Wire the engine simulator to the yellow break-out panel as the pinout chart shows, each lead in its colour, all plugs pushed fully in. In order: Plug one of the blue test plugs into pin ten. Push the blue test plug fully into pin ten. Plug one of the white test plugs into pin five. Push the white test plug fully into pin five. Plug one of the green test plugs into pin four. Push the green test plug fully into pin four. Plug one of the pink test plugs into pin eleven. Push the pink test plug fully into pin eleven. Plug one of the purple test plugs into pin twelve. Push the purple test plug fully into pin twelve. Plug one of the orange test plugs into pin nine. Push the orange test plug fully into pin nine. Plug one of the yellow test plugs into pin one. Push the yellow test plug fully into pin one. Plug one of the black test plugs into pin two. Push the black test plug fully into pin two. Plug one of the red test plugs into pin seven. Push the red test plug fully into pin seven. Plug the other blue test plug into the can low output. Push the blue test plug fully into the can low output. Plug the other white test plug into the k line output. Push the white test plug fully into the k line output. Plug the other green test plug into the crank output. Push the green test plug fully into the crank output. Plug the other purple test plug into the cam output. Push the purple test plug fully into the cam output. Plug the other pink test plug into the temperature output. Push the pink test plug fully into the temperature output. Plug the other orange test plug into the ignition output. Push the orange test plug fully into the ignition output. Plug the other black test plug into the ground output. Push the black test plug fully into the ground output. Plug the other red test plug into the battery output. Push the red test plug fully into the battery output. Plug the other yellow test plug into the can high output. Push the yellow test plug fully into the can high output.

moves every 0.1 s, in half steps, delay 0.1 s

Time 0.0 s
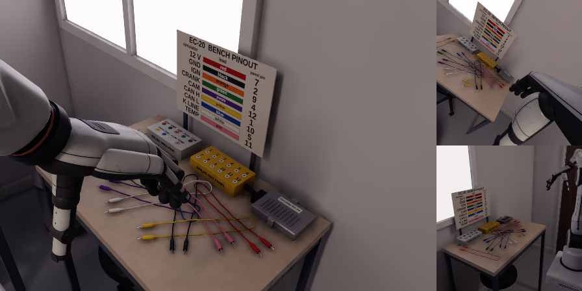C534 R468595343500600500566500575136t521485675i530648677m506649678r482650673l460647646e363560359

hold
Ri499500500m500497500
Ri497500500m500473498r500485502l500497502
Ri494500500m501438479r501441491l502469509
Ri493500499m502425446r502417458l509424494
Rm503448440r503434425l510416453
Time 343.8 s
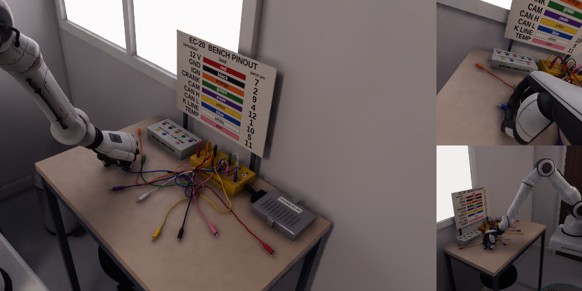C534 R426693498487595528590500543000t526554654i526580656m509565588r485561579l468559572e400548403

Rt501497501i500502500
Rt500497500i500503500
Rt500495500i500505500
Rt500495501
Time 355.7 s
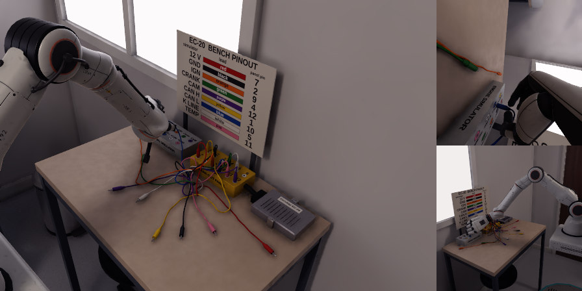C534 R463671532550550570418500558002t524550655i525584657m509562604r486558592l469556583e426560406

Ri501495500m500500502r500499502
Rt500503500i501495500
Rt500503500i500495500
Rt500503500i500495500
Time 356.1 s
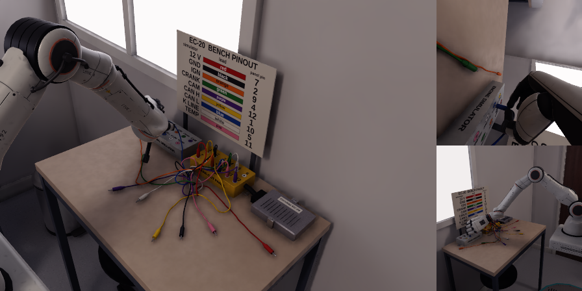C534 R463671532550550571418500558000t524554655i526579657m509562605r486557594l470555585e426560406

Rt501503498i501495497m500500499r500500499l500500499
Rt502513492i503487491m500500496r500500496l500501497
Rt504524486i505477485m500500495r500500496l501500496
Rt504527484i505475483m500500495r500500496l501501496
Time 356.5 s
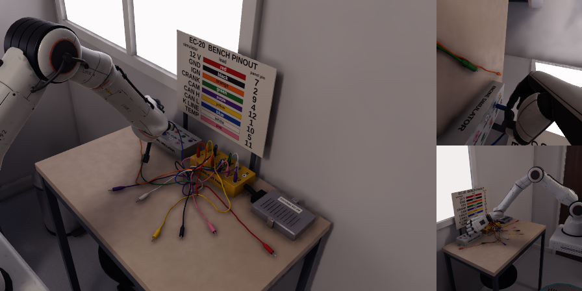C534 R463671532550550571418500558000t524554655i526577657m509562601r486557591l470556582e426560406

Rm500500495r500500496l501501496
Rm500500496r500500496l501501497
Rm500500496r500501496l501501497
Rm500500496r500501496l500501497
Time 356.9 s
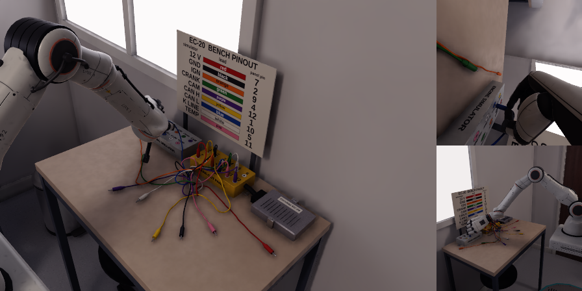C534 R463671532550550571418500558000t524554655i526577657m509562596r486557586l470557578e426560406

Rm500500496r500501496l500501497
Rm500500496r499501496l500501497
R501502496
R501508496502502500500m500502498r499502498l500501498
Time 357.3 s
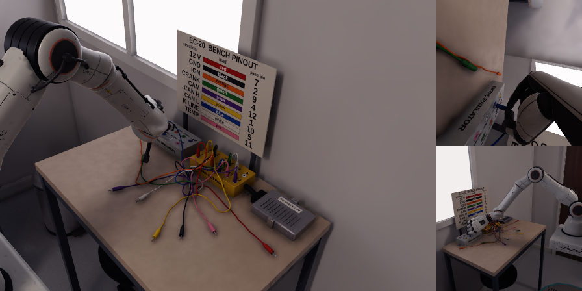C534 R463671532550550571418500558000t524555655i526577657m509562591r486558581l469559573e426560406

R501518494
R497530493
R496538491m500501499r500502499
R498546490
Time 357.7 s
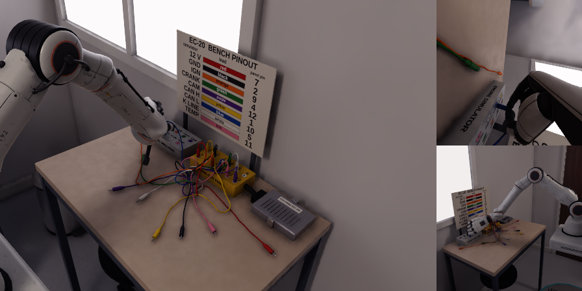C534 R463673532551549571419500558000t522555655i526577657m509564589r486560580l469559572e426561407

R498544490
R498548490
R498548490
hold
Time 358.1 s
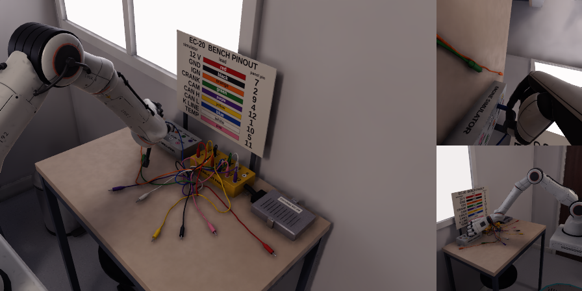C534 R463673532550548572419499558000t521555654i526577656m509565589r486561579l469559572e427563408

hold
R498544490
R500530492
R500512492
R501498494
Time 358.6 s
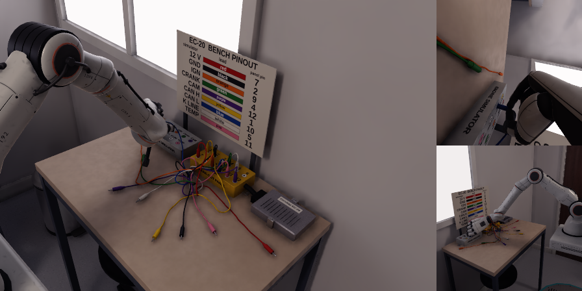C534 R463673532550549571419499558000t522556654i526577657m509565589r486561579l469559572e427562407

R501488494t506525485i505476484
R501486494t505518490i504483489m500500503r500499502l501499502
Rt502504496i501497496m500497510r500499506l501498504
R499488496t501494499i499507499m500498509r500495510l501497510
